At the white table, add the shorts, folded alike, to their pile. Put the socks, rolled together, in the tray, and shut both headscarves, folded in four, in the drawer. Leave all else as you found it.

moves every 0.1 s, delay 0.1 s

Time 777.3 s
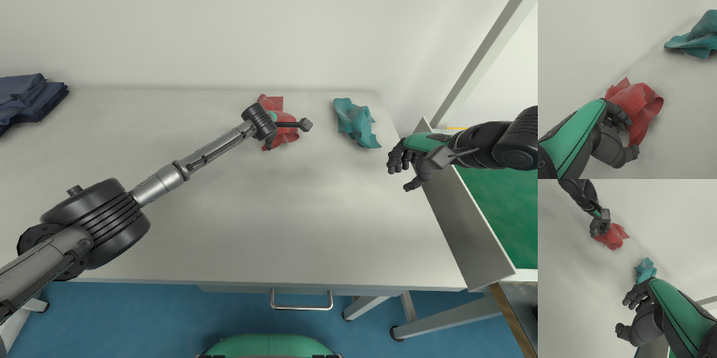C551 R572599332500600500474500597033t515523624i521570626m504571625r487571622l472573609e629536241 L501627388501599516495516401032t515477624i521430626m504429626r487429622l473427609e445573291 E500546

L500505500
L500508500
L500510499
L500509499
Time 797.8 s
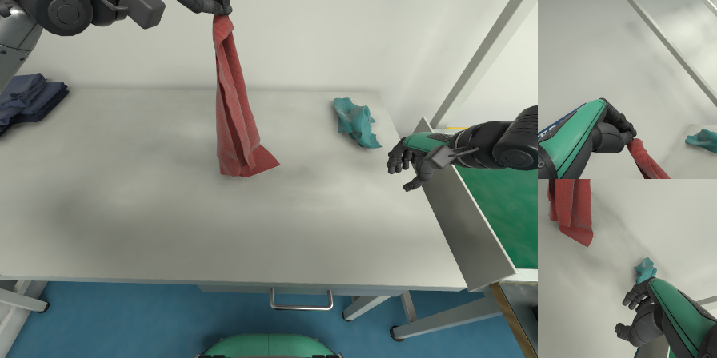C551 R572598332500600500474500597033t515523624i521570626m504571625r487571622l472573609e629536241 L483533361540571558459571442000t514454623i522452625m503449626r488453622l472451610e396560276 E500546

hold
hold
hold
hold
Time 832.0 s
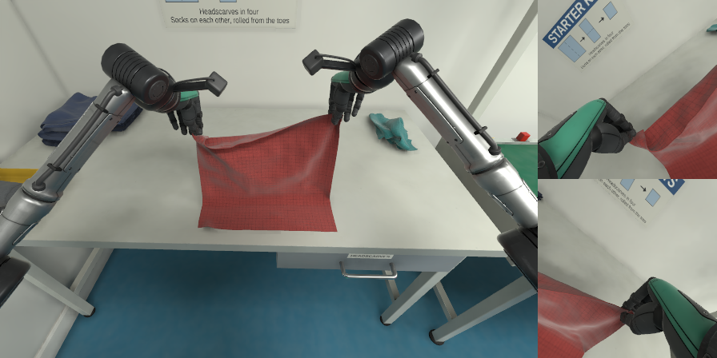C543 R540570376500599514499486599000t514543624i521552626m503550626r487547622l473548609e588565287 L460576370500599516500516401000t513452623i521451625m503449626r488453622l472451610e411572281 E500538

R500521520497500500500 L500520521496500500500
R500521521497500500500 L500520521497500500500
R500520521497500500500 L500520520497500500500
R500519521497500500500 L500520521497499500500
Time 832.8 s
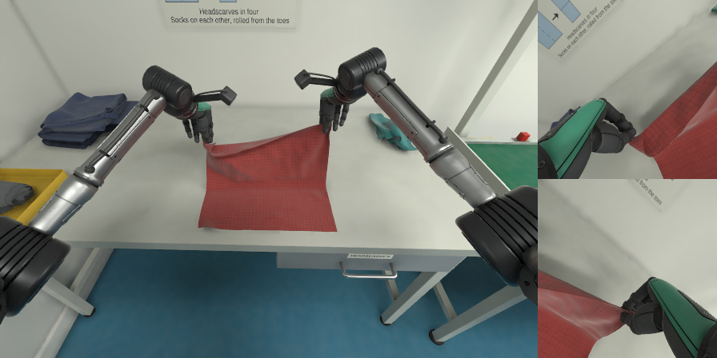C543 R540587393500600504499496600000t514543624i521552626m503550626r487547622l473548609e576563293 L460593386500600505500505400000t515453623i522449626m508448627r488453622l472451610e422570288 E500538

R500516517 L500515517498500500500
R500512512499501500500 L500512512498500500500
R500505506 L500505506
R500501502500500500500 L500502502
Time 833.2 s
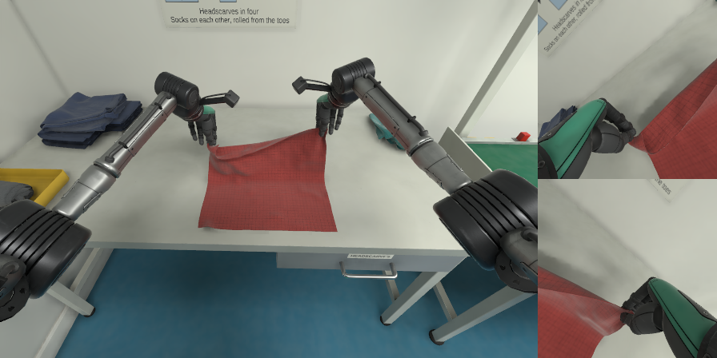C543 R540594399500600500499500600000t514543624i521552626m503550626r487547622l473548609e569559296 L460600393500600500500500400000t515452623i522449626m508448628r488453622l472451610e428567291 E500538

Ri498478490
hold
hold
hold
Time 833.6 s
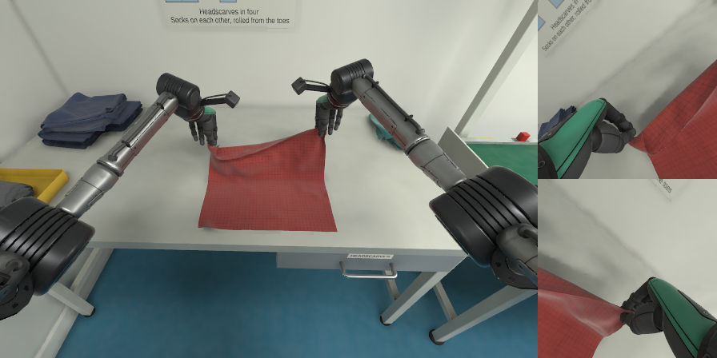C543 R540595400500600500499500600000t515543624i522553626m503550626r487547622l473548609e568559297 L460601394500600500500500400000t515452623i522449626m508448628r488453622l472451610e429567292 E500538

hold
hold
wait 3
R501499499 L500499499
R500499498 L500499498 B502500500
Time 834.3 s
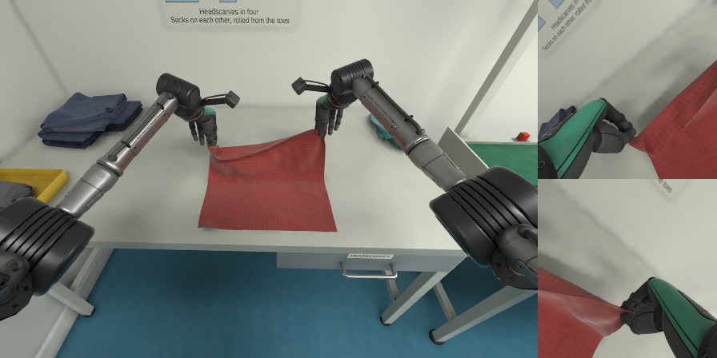C543 R540595400500600500499500600000t515543624i522552626m503550626r487547622l473548609e568559297 L460601394500600500500500400000t515452623i522449626m508448628r488453622l472451610e429567292 E500538

R500499496 L500500496 B503500500
R500500496 L500500495 B505500500
R501501495 L500501495 B505500500
R500500493 L500499493 B507500500
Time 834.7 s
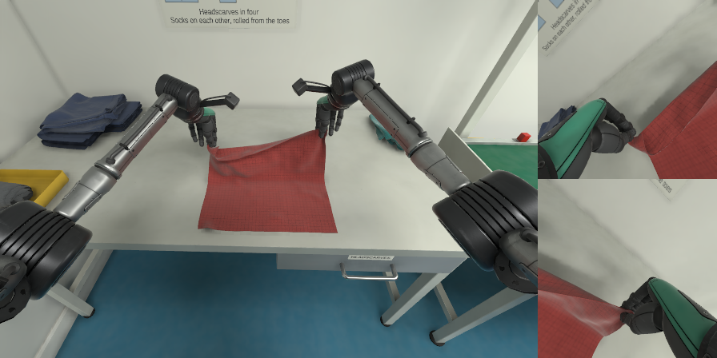C543 R540595399500600500499500600000t515543624i522552626m503550626r487547622l473548609e570560296 L460601392500600500500500400000t515452623i522449626m508448628r488453622l472451610e428568291 E500538

R499500491e510504496 L500499492e491503496 B508500500
R499499490 L500499490 B509499500
R500500490 L500501490 B510499500
R500500488 L500500488 B512500500
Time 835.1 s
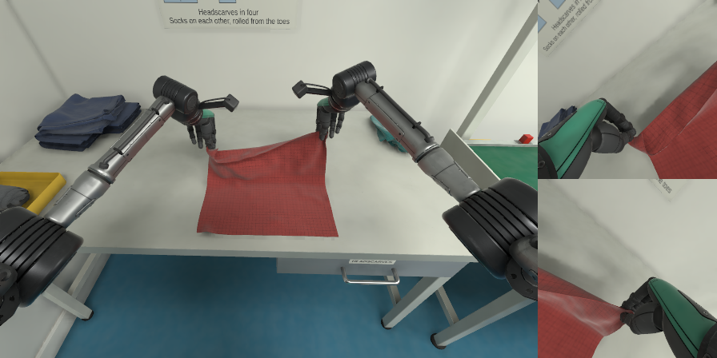C543 R540594395500600500499500600000t515543624i522552626m503550626r487547622l473548609e573561294 L460601389500600500500500400000t515452623i522449626m508448628r488453622l472451610e425569289 E500538

R501500487 L500499487 B513500500
R499500486 L499500486 B514500500
R499500485 L499501485 B514500500
R500499484 L500499484 B515500500
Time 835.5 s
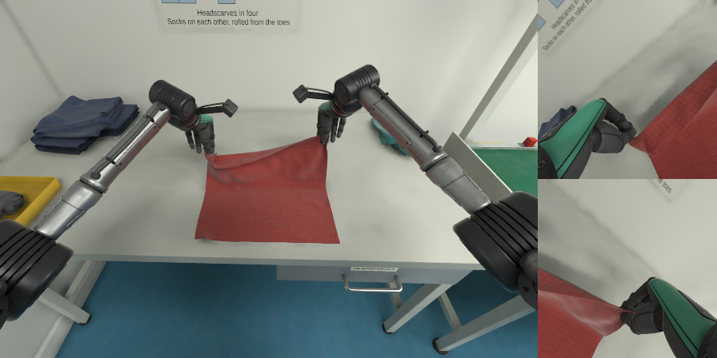C543 R540595390500600500499500600000t515543624i522552626m503550626r487547622l473548609e577565291 L460601383500600500500500400000t515452623i522449626m508448628r488453622l472451610e422572286 E500538

R500500484 L500500483 B516500500
R500500483 L499500483 B517499500
R500500482 L500500483 B517500500
R500500482 L499500482500499500500 B518500500
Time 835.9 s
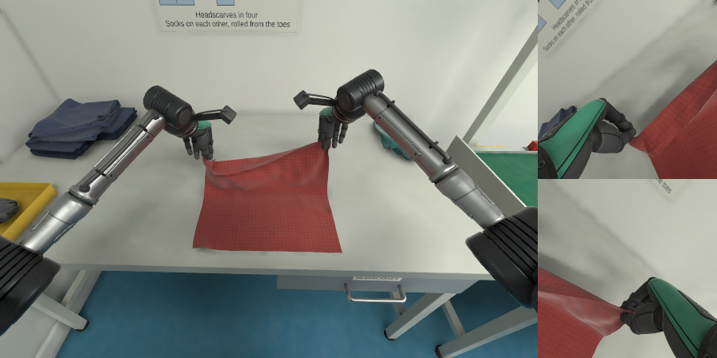C543 R540595383500600501499499600000t515543624i522552626m503550626r487547622l473548609e581568288 L460601377500600500500500400000t515452623i522449626m508448628r488453622l472451610e418574282 E500538

R500500481 L500499481 B518500500
R499499481 L498500481 B519499500
R500500481 L500500482 B518499500
R501499481 L500500481 B519500500
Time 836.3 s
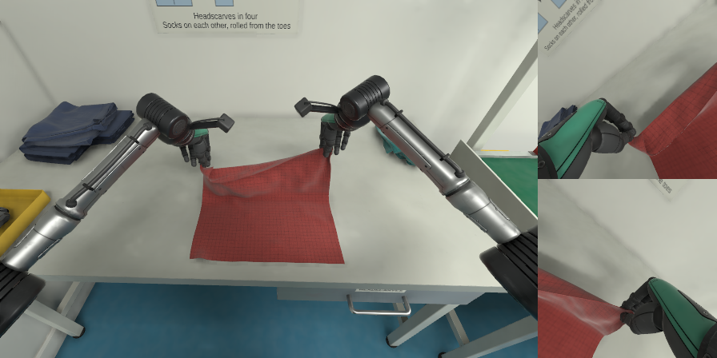C543 R539594376500600501499499600000t515543624i522552626m503550626r487547622l473548609e586571284 L460601369500600501501501400000t515452623i522449626m508448628r488453622l472451610e414577278 E500538

R500500481 L500500481 B518500499
R499499481 L499500481 B518500500
R499500482 L499500482 B518500500
R500500482 L500500482e490500491 B518500500
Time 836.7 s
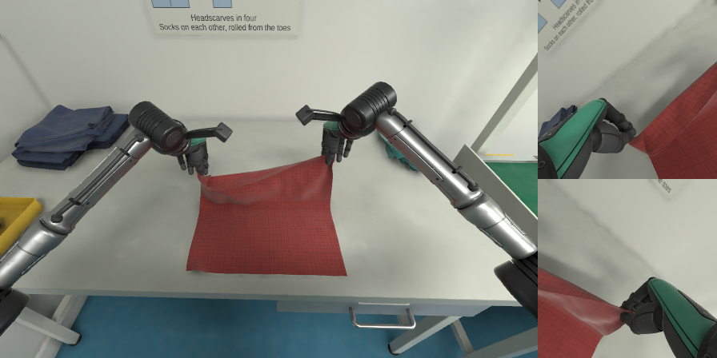C543 R539594368500600501499499600000t515543624i522552626m503550626r487547622l473548609e590573280 L460601362500600501501501400000t515452623i522449626m508448628r488453622l472451610e410579273 E500538

R500500483 L500500483 B517499500
R500500483 L500500483 B516499500
R500499483 L500499483 B516500500
R500499484 L500499484 B515500499
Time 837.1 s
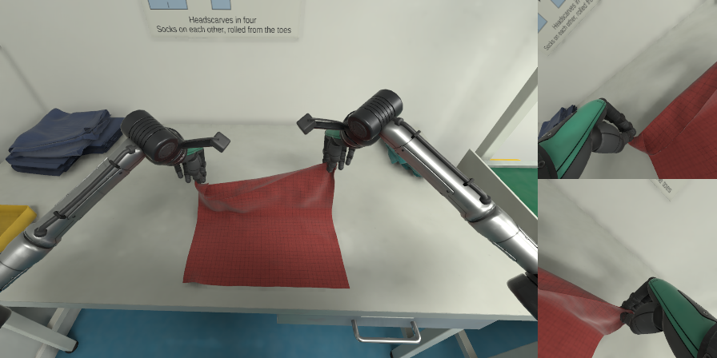C543 R539595362500600501499499600000t515543624i522552626m503550626r487547622l473548609e593575276 L459601355500600501501501400000t515452623i522449626m508448628r488453622l472451610e406579270 E500538

R499500486 L499500486 B514500500
R500500487e507499495 L499500487 B513500500
R501499487 L500499487 B513500500
R500499488 L500499488 B512500500
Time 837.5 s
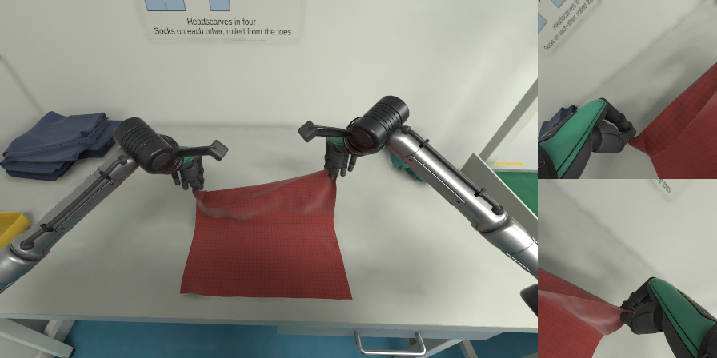C543 R539595356500600500499500600000t515543624i522552626m503550626r487547622l473548609e596576274 L459601349500600501501501400000t515452623i522449626m508448628r488453622l472451610e404580266 E500538

R500500489499500500500 L500500489 B510500500
R500500491 L500500491 B509500500
R499499492 L499500492 B507499500
R500499493 L499500493 B506500500
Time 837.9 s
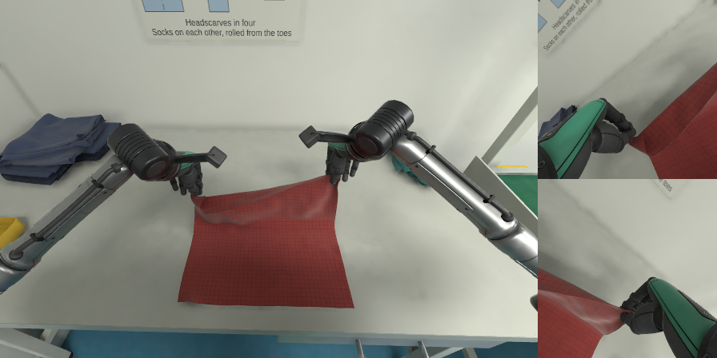C543 R539595352500600500499500600000t515543624i522552626m503550626r487547622l473548609e598576272 L459601345500600500501500400000t515452623i522449626m508448628r488453622l472451610e402580264 E500538

R500500495 L500500495 B505500500
R500500496 L500499496 B504500500
R499499498 L500499498 B503500500
hold
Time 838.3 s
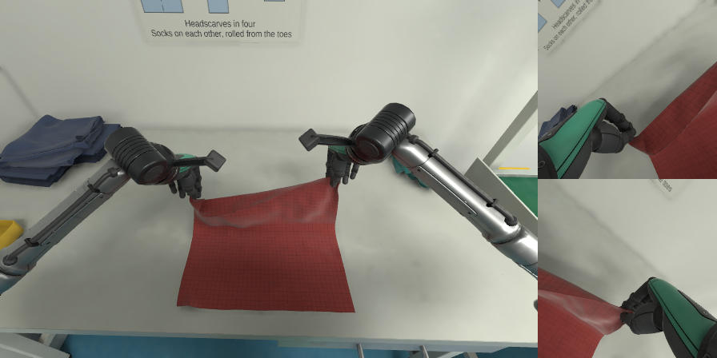C543 R539595350500600500499500600000t515543624i522552626m503550626r487547622l473548609e598576271 L459601344500600500501500400000t515452623i522449626m508448628r488453622l472451610e401580263 E500538

hold
hold
hold
hold
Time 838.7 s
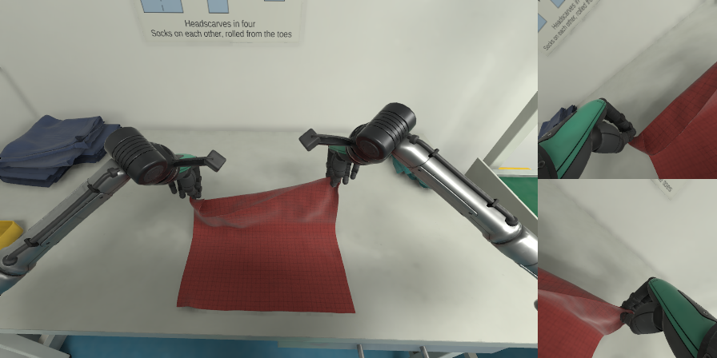C543 R539595350500600500499500600000t515543624i522552626m503550626r487547622l473548609e598576272 L459601343500600500501500400000t515452623i522449626m508448628r488453622l472451610e401580264 E500538

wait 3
R500503504 L500503504
R500508508 L500507508
R500514514 L500512514
R500517518 L500515518
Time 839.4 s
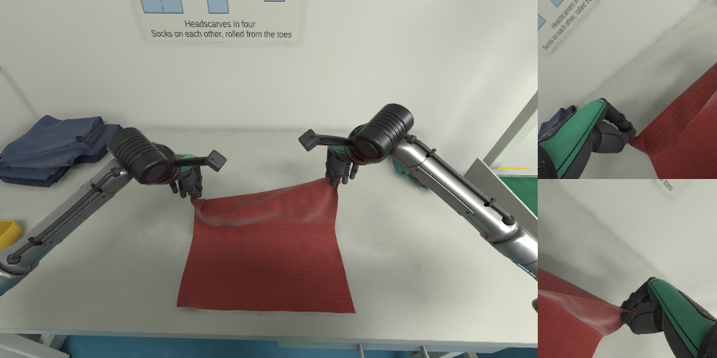C543 R539596352500600500499500600000t515543624i522552626m503550626r487547622l473548609e598576272 L459602345500600500501500400000t515452623i522449626m508448628r488453622l472451610e402581264 E500538

R500519521 L500517521
R500520521 L500518521
R500520521 L499518521
R500519520501500500500 L500517521
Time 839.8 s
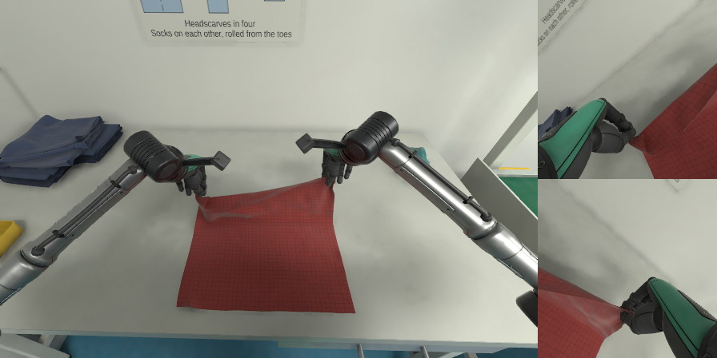C543 R539603359500600499499501600000t515543624i522552626m503550626r487547622l473548609e594578274 L459609353500600500501500400000t515452623i522449626m508448628r488453622l472451610e405582266 E500538

R500518520 L500517521
R500519520 L500517521
R500519521499500500500 L499517520
R499520521498500500500 L499516521
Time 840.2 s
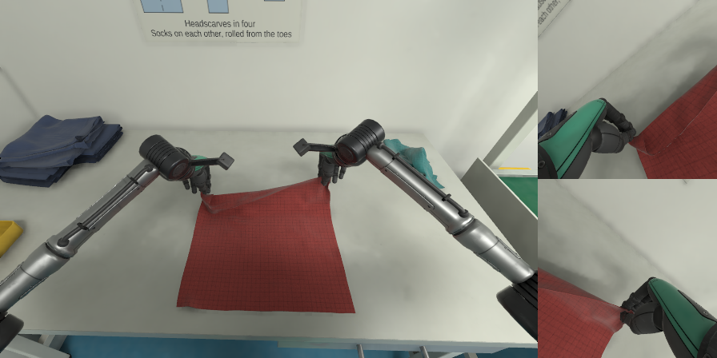C543 R539611368500600499499501600000t515543624i522552626m503550626r487547622l473548609e590579276 L459616361500600500501500400000t515452623i522449626m508448628r488453622l472451610e409583270 E500538

R499520520497500500500 L499517521
R500520520497500500500 L499517521
R500520520497500500500 L499516521
R500519520497500500500 L499515521
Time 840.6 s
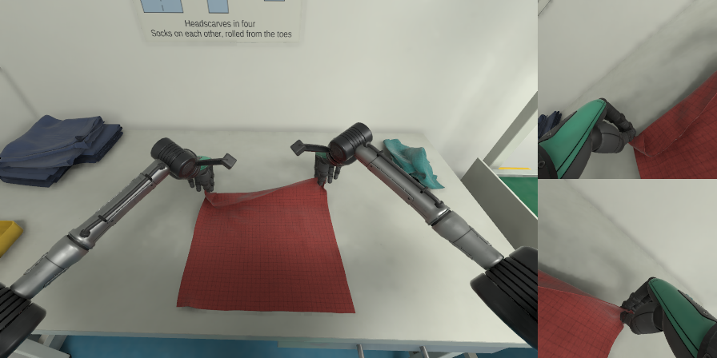C543 R539620376500600495499505600000t515543624i522553626m503550626r487547622l473548609e583578281 L459623370500600500501500400000t515452623i522449626m508448628r488453622l472451610e414583273 E500538

R500516516 L499514517
R500511512499500500500 L499510512
R500506506 L499505506
hold
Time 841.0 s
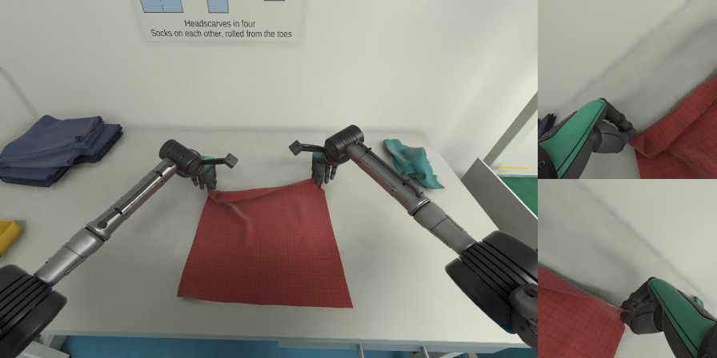C543 R539626382500600491499509600000t515544624i522553626m503550626r487547622l473548609e576576285 L458629376500600500501500400000t515452623i522449626m508448628r488453622l472451610e419582277 E500538

hold
hold
hold
hold
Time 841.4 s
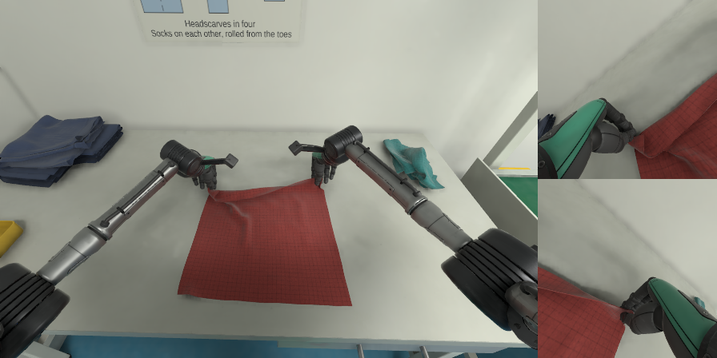C543 R539627383500600492499508600000t515544624i522553626m503550626r487547622l473548609e576576286 L458629377500600500501500400000t515452623i522449626m508448628r488453622l472451610e420582277 E500538

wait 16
L500499501t504477488i498516493m497511494r499498500l500498500
L500499503t502494496i499503498m497501497r499490501l499493500
L499498504t501515501i500490500m498490498r500486500l499481501
L499498505t503519502i501486500m500486499r500485500l500482500
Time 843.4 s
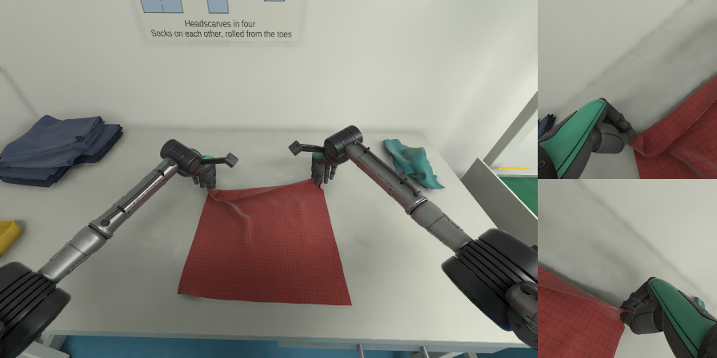C543 R539627383500600492499508600000t515544624i522553626m503550626r487547622l473548609e576576286 L458629378500600500501500400000t513453622i520448626m504447627r487448622l472447610e420582277 E500538

L499498505t502524503m500487499r501491499
L499499504t501513501i500491500r500492500l501495499
Lt500505500m500497499r500495500
L500499500
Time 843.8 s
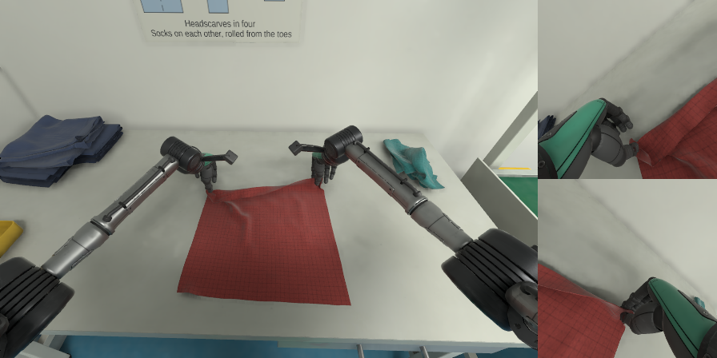C543 R539627383500600492499508600000t515544624i522553626m503550626r487547622l473548609e576576286 L457628380500600500501500400027t515475624i521434626m504432625r488434622l472431609e421581279 E500538

Lt500499500m500501500
hold
hold
L499496501
L498492501
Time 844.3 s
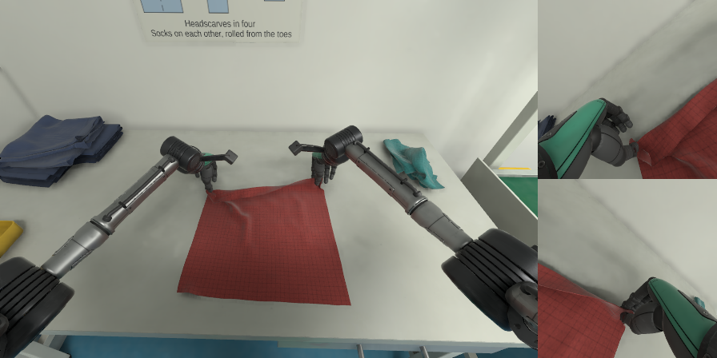C543 R539627383500600492499508600000t515544624i522553626m503550626r487547622l473548609e576576286 L457628380500600500501500400026t515474624i521433626m504433625r487432622l472430609e421581279 E500538

L497486502
L496483502
L496481503
L496482502
